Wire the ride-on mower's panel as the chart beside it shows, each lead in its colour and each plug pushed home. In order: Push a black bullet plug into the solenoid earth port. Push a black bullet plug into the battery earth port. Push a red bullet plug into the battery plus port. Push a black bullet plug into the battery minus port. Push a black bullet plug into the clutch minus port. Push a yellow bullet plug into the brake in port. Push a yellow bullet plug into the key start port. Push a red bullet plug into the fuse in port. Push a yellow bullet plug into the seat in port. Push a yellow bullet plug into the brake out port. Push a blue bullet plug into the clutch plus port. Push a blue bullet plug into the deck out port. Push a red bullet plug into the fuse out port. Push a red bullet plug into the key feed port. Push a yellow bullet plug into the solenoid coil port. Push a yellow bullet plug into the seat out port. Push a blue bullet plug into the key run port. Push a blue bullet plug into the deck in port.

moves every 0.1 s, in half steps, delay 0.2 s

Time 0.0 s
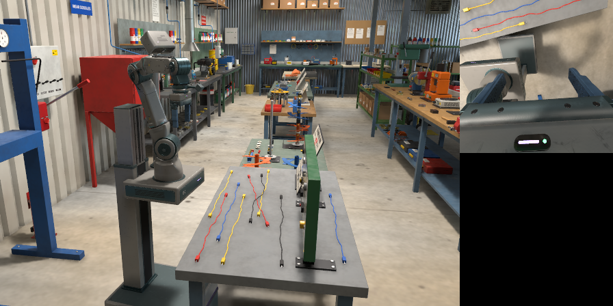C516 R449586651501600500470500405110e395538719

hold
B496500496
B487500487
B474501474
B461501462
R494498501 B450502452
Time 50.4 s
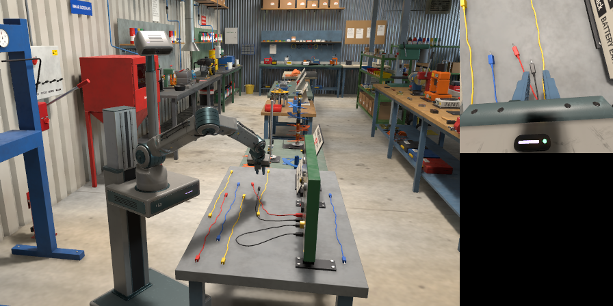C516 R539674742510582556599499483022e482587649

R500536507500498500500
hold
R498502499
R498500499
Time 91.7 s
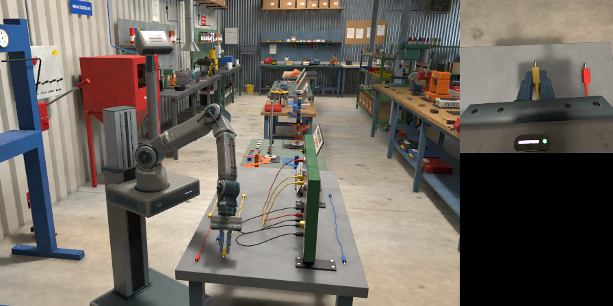C516 R496680565499582442400500502012e480574665

R557436518500448500500
R561440519500446500500
R565444520501446498500
R569448522501446498500
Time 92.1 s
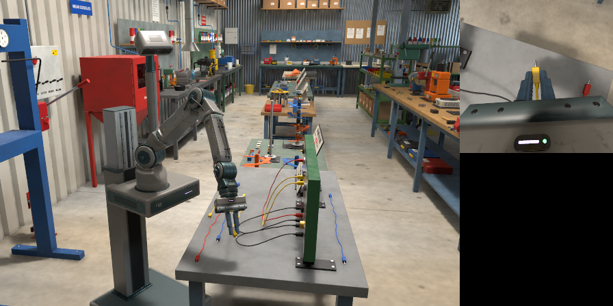C516 R507665569520581445406499465012e464559660

R572450524501446498500
R573452526501446498500
R573454526501446498500
R576456525501446498500
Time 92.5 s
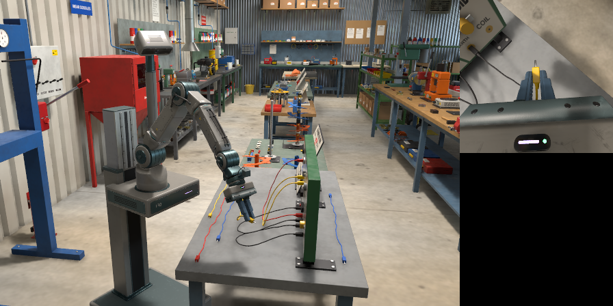C516 R522654574539581457427499431012e450555651

R578458527500446500500e484518455
R579460525500448500500e498528456
R584464521503450500500e514540455
R586468513503458500500e529548459
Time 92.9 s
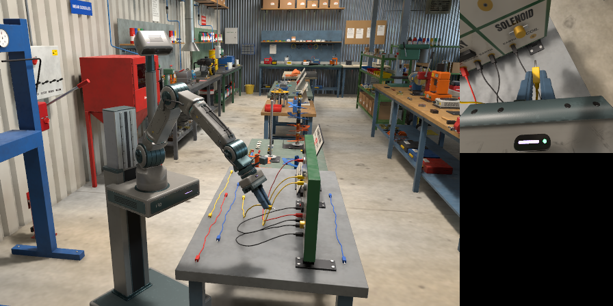C516 R540643580553582478464498407012e446558642

R575482504501474498500
R554494501
R527498498
R508498499500500500500
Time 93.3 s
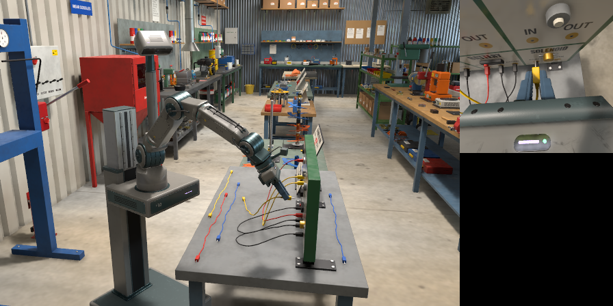C516 R554639582557582490484499401012e453567636

hold
hold
hold
hold
